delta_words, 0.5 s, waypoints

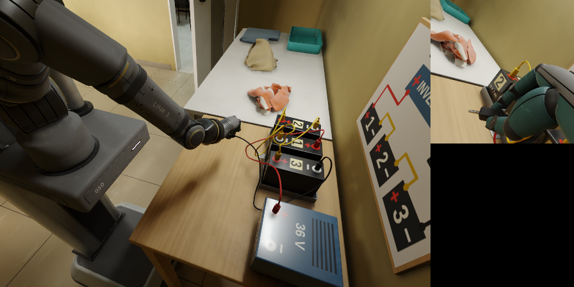R 59 432 473, 21 90 39, 79 -39 47, 2, tips 11 29 104, 14 48 106, 5 38 53. Base. Camera 545, 1 71 71, 100 -2 0

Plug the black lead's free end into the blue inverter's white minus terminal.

R left 2 up 42 near 152 tipnear 22 ccw 5 tipright 25 close 2t507526488i504474486m500500500
